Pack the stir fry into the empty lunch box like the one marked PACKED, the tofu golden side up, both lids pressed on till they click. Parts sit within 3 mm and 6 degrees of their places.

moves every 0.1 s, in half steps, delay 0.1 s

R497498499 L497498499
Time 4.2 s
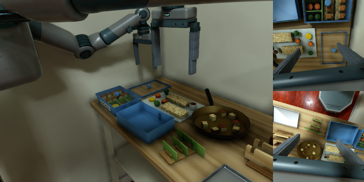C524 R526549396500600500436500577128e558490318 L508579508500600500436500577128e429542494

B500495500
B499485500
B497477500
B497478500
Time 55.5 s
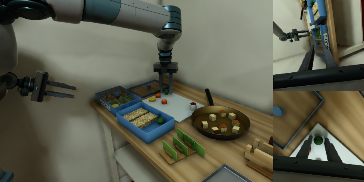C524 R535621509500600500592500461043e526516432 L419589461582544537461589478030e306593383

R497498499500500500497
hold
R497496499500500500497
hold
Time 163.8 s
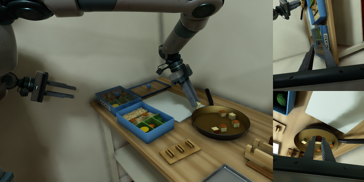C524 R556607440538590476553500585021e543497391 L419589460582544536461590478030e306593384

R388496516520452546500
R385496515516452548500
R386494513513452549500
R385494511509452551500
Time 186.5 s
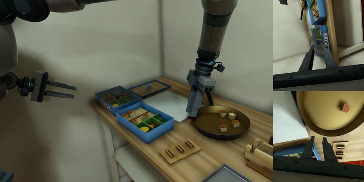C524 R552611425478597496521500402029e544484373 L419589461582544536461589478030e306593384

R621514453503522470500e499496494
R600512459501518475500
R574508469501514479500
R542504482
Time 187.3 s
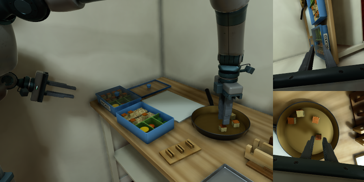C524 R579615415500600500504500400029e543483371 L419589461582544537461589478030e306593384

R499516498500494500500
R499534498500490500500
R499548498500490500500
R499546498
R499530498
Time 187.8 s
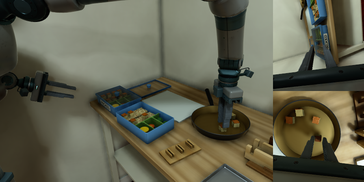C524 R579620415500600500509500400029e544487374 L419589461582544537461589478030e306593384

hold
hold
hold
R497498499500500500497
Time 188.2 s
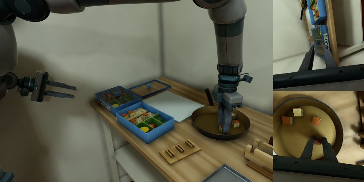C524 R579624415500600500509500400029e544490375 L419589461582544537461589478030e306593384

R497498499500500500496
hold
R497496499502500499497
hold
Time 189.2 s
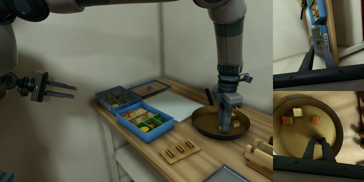C524 R579624415500600500509500400022e544489375 L419589461582544537461589478030e306593384

R494476501
R484458503500498500500
R455448517500490500500
R418454533500482500500
R390462548500476500500
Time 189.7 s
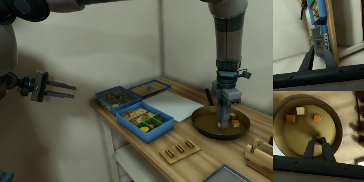C524 R576619416500600500511500401022e544485373 L419589461582544537461590478030e306593384

R375470554500472500500
R369474556500472500500
R369476556500472500500
R369476556501472502500
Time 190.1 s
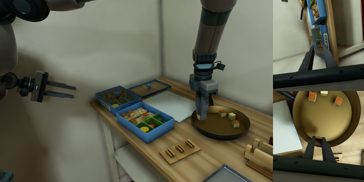C524 R556613425501600500527500404022e543481371 L419589461582544537461590478030e306593384

R369478554501470502500
R367478555501470502500
R369476556501472502500
R371478555501472502500
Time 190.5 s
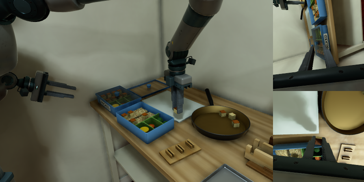C524 R533610435500600500544500410022e544484374 L419589461582544537461590478030e306593384

R378482552500474500500
R400498541500478500500
R430512529500484500500
R460514515
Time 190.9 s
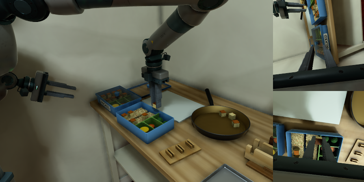C524 R512607445500600500557500418022e544493381 L419589461582544537461589478030e306593384

hold
R495500498501500502500
hold
R499498498
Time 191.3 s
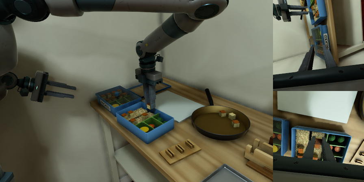C524 R508609447500600500560500420022e543497384 L419589461582544536461589478030e306593384

hold
hold
R497512499
R497526499
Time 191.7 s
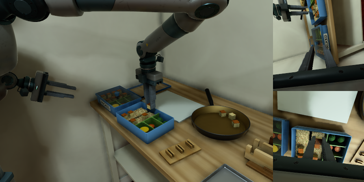C524 R508609447499600501560501420022e543497384 L419589461582544537461589478030e306593384

R496538497
R499540498
R499536498
R497528499
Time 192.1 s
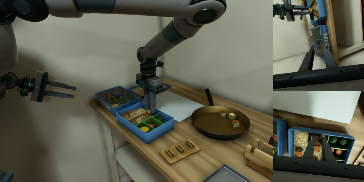C524 R508616447499600500560501420022e543500386 L419589461582544537461589478030e306593384

R497516499
hold
R499500498
hold
hold
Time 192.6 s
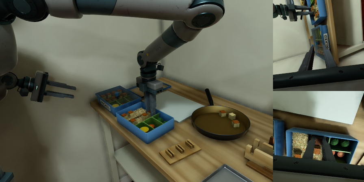C524 R508619447499600501560501420022e543503387 L419589461582544537461590478030e306593384

R499498498499500498506
hold
R497498499
hold
R496494497
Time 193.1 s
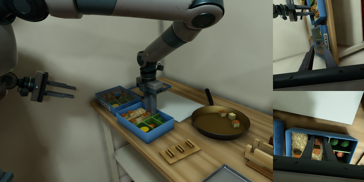C524 R508619447500600500560500420028e543503387 L419589461582544537461589478030e306593384

R496476497
R499454498
R504430498
R514416493500504500500
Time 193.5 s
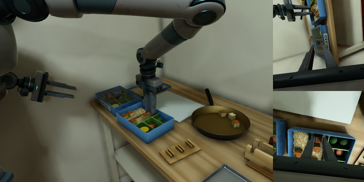C524 R508615447500600500560500420028e543501386 L419589461582544537461589478030e306593384

R545426483500510500500
R581446474500518500503
R610478465500524500500
R623500461500528500500e499454456 Le503502501
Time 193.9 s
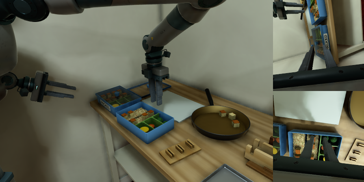C524 R517603444500600500554500416031e544490380 L419589461582544536461590478030e306593384

R629514458500530500500
R631518459500530500500
R632520456500530500500
R630520457501528497500
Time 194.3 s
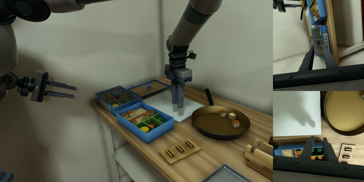C524 R540606437499600500538500408031e544483373 L419589461582544537461589478030e306593384

R632518456501528497500
R631518459501528497500
R631518459499530498500
R631520459499530498500
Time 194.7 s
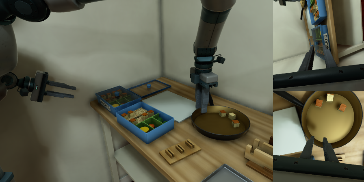C524 R564610430499600500522501402031e544482372 L419589461582544537461589478030e306593384

R629520458499530498500
R623518461501526497500
R602514467501522497500
R575510475501516497500
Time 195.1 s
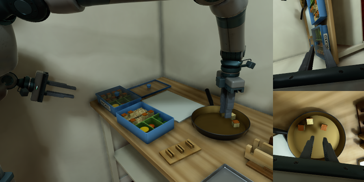C524 R587614423499600500504500400031e544488376 L419589461582545536461589478030e306593384

R541504485499510498500
hold
hold
hold
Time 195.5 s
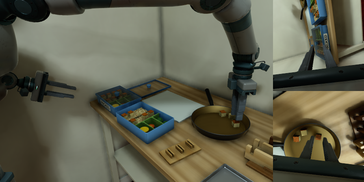C524 R594615421500600500498500400031e544492379 L419589461582544537461589478030e306593384

R499516498
R501536497
R499550498
R499546498
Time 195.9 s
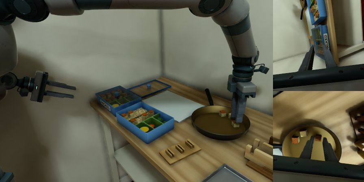C524 R594619421500600500498500400031e544495380 L419589460582544537461589478030e306593384

R497530499
hold
hold
hold
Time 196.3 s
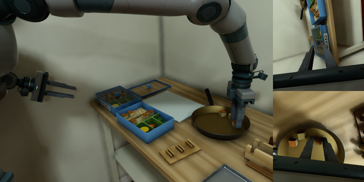C524 R594624421500600500498500400031e543500383 L419589461582544536461589478030e306593384

R498496496500500500497
R499496498500500500496
hold
R497498499502500499497
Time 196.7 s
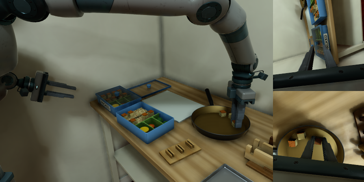C524 R595624421500600500498500400027e543500383 L419589461582544537461589478030e306593384

hold
R496496497500500500497
hold
hold
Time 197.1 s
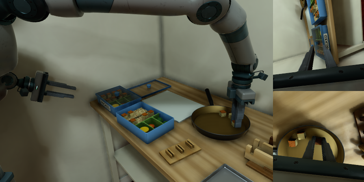C524 R594624421500600500498500400022e543500382 L419589461582544537461590478030e306593384

hold
hold
R493476499
R483458502500498500500
R450448506500492500500
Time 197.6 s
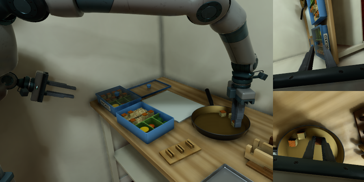C524 R594624421500600500498500400021e543499382 L419589461582544537461589478030e306593384

R410452512500484500500
R377462517500478500500
R363468519500474500500
R357474520501472502500
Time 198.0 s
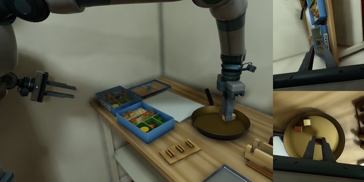C524 R582616423501600500506500400021e544488375 L419589461582544537461590478030e306593384

R355476521501472502500e498470477
R355476521501474502500e498482481
R355476521501474502500
R355476521501474502500
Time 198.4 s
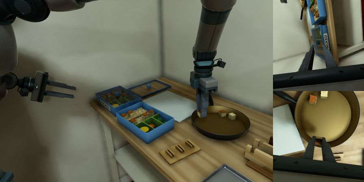C524 R557612427501600500523500403021e543481371 L419589461582544537461590478030e306593384

R354476519499472503500
R355476521499472503500
R355476521498472501500
R355476521500474500500
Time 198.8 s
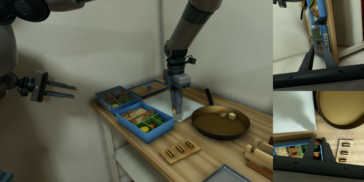C524 R531608431500600500539500408021e543481371 L419589461582544537461590478030e306593384

R355478521501474502500
R363484519501474502500
R373498517501476502500
R406518512500482500500
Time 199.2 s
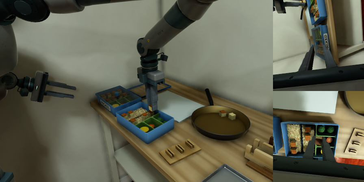C524 R506604435500600500553500415021e544488377 L419589461582544537461590478030e306593384

R441536506
R471532500
R488516499501498502500
hold
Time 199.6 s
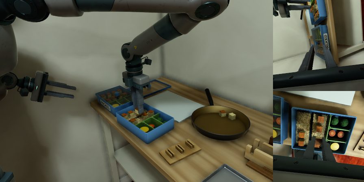C524 R494609437501600500560499420021e543498384 L419589461582545537461589478030e307593384

hold
hold
hold
R499512498
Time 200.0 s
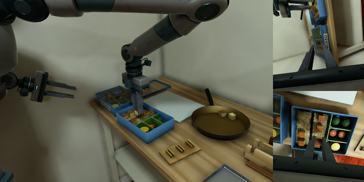C524 R493609437500600500560500420021e543498384 L419589460582544537461590478030e307593384

R500526500
R499538498
R499540498
R499536498
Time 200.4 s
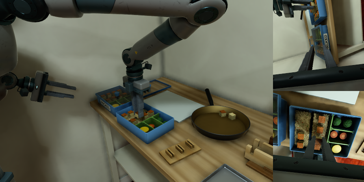C524 R494614437500600500560500420021e543500385 L419589461582544537461589478030e307593384

R497530499
R497518499
R499508498499500498500
R499500498
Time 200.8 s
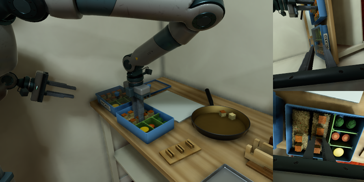C524 R494619437500600500560500420021e542504386 L419589461582544537461589478030e307593384

hold
hold
R497498499500500500507
hold
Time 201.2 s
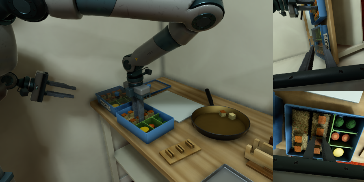C524 R494619437500600499560499420022e542504387 L419589461582544537461589478030e307593384

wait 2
R499494498
R499476498
R501456497
R513436500500502500500
